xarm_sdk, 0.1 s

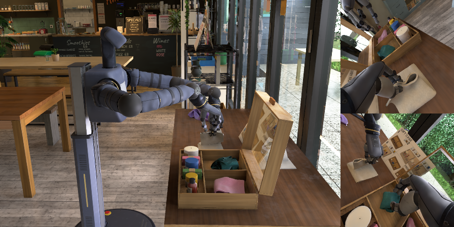R 562 -238 204, 0 0 -100, 86 50 1, 26, tips 15 26 124, 24 67 126, 6 67 125, -10 40 66, -22 39 60. L 591 -11 91, 0 7 -100, -4 100 7, 1, tips 14 -34 125, 24 -51 126, 5 -49 126, -10 -43 56, -22 -42 51. Base. Camera 472 -1739 743, -6 95 -30, 100 6 -2
right.set_servo_cartesian([562.3, -238.0, 204.1, 179.7, -0.1, 120.3])
right.set_gripper_position(231)
right.move_thumb(15.2, 26.2, 124.2)
right.move_index(23.7, 67.1, 125.6)
right.move_middle(6.1, 67.5, 125.4)
right.move_ring(-10.3, 40.4, 65.7)
right.move_little(-21.6, 38.7, 59.8)
left.set_servo_cartesian([591.2, -10.7, 90.6, 176.0, -0.1, -177.6])
left.set_gripper_position(9)
left.move_thumb(13.8, -33.9, 125.3)
left.move_index(23.8, -50.7, 125.7)
left.move_middle(5.0, -49.3, 126.3)
left.move_ring(-10.1, -43.4, 55.6)
left.move_little(-22.0, -41.9, 50.9)
base.move(0.0, 0.0, 0.0)

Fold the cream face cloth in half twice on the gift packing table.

right.set_servo_cartesian([562.3, -238.0, 204.1, 179.8, -0.1, 120.2])
right.move_thumb(15.1, 26.3, 124.2)
right.move_index(23.6, 67.3, 125.8)
right.move_middle(6.0, 67.4, 125.4)
right.move_little(-21.3, 38.7, 59.9)
left.set_servo_cartesian([591.2, -10.8, 90.5, 176.0, -0.1, -177.6])
left.set_gripper_position(0)
left.move_thumb(17.4, -59.8, 115.8)
left.move_index(20.3, -38.6, 120.5)
left.move_middle(5.2, -37.4, 118.9)
left.move_ring(-10.2, -43.6, 55.3)
left.move_little(-21.6, -42.0, 51.1)
